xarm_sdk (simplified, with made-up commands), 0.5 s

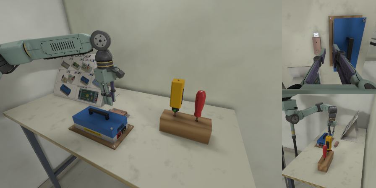R 657 25 918, 0 -1 -100, -100 3 0, 21. Base. Camera 274 -333 1182, 80 42 -43, 46 -89 -3
arm.set_servo_cartesian([657.2, 25.1, 918.0, -179.8, -0.4, -91.7])
arm.set_gripper_position(149)
base.move(0.0, 0.0, 0.0)

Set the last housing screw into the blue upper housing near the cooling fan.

arm.set_servo_cartesian([717.1, 66.8, 864.1, -179.9, -0.1, -93.7])
base.move(-0.2, 0.1, 0.0)
